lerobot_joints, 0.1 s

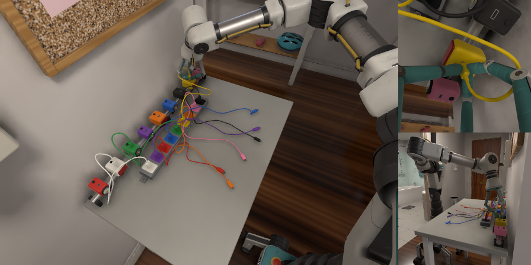R joints 115 56 -121 94 80 -69 42, 703 -452 86, 27 -20 -94, 96 -1 28, 0, tips 0 -8 194, 5 4 199, 0 5 199. Torso joints 277. Base. Camera 277 201 681, 32 -53 -79, -88 -47 -4
{"j1.pos": 114.8, "j2.pos": 56.1, "j3.pos": -120.7, "j4.pos": 93.6, "j5.pos": 80.0, "j6.pos": -69.3, "j7.pos": 41.9, "grip.pos": 0, "thumb_x.pos": 0.0, "thumb_y.pos": -8.3, "thumb_z.pos": 193.5, "index_x.pos": 5.2, "index_y.pos": 4.0, "index_z.pos": 199.2, "middle_x.pos": -0.3, "middle_y.pos": 4.9, "middle_z.pos": 198.6, "t1.pos": 277.0, "forward.pos": 0.0, "left.pos": 0.0, "turn_left.pos": 0.0}

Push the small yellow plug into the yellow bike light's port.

{"j1.pos": 113.8, "j2.pos": 56.3, "j3.pos": -121.3, "j4.pos": 93.4, "j5.pos": 79.8, "j6.pos": -68.8, "j7.pos": 41.2, "grip.pos": 43, "thumb_x.pos": 0.0, "thumb_y.pos": 23.1, "thumb_z.pos": 179.6, "index_x.pos": -45.8, "index_y.pos": -26.6, "index_z.pos": 161.4, "middle_x.pos": 47.4, "middle_y.pos": -27.1, "middle_z.pos": 161.0, "t1.pos": 276.3, "forward.pos": 0.2, "left.pos": 0.0, "turn_left.pos": 0.0}
